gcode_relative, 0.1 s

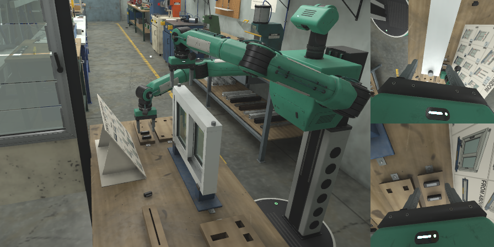R 746 -334 874, 1 0 -100, 100 0 1, 66. L 603 -171 1172, 0 0 -100, 100 0 0, 76. Base. Camera 964 1009 1577, -28 -85 -44, -95 30 2

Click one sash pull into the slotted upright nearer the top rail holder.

T1 G91 G1 X-0.8 Y0.2 Z-4.6 A-0.2 B0.3 C-0.3 S66.4
T2 G91 G1 X0.2 Y0.4 Z-2.5
